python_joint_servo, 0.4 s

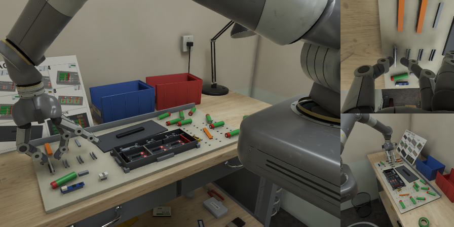R joints -55 59 -30 74 10 68 100, 593 387 60, -1 -6 -100, -13 -99 6, 14, tips 0 -20 176, 30 119 162, 0 18 178, -30 124 157. Torso joints 835. Base. Camera -79 515 436, 71 -59 -39, -64 -77 1
arm.servo_j([-0.953, 1.031, -0.529, 1.283, 0.169, 1.180, 1.739])
arm.gripper.move(0.014)
arm.move_thumb(0.000, -0.020, 0.176)
arm.move_index(0.030, 0.119, 0.162)
arm.move_middle(0.000, 0.018, 0.178)
arm.move_ring(-0.030, 0.124, 0.157)
torso.move(0.835)
base.move(0.000, 0.000, 0.000)

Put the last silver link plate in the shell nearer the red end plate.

arm.servo_j([-0.956, 1.043, -0.523, 1.297, 0.195, 1.129, 1.752])
arm.move_index(0.030, 0.124, 0.157)
